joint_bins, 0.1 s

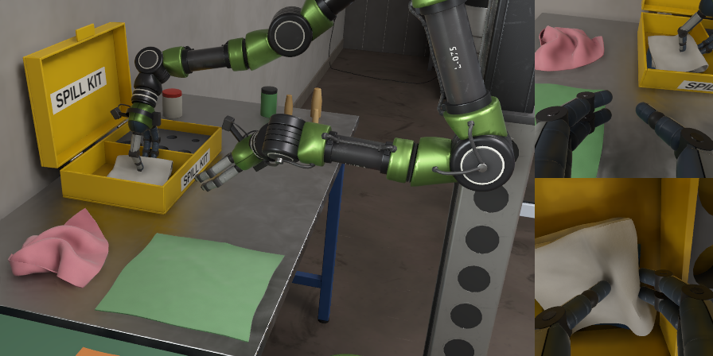R joints -10 42 37 41 -74 91, 681 -40 56, 1 0 -100, -1 -100 0, 29, tips 0 -23 145, 12 23 147, -12 22 147. L joints 0 -31 124 52 -55 54, 442 150 138, 79 0 -62, 0 -100 0, 26, tips 0 22 146, 12 -21 147, -12 -21 147. Torso joints 715. Base. Camera 22 1288 713, 23 -87 -43, -96 -27 4

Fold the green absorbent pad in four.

128 126 135 127 124 131 52 128 130 128 128 127 128 128 127 128 128 128 128 128 128 128 53 128 128 128 128 128 128 128 128 128 128 128 128 128
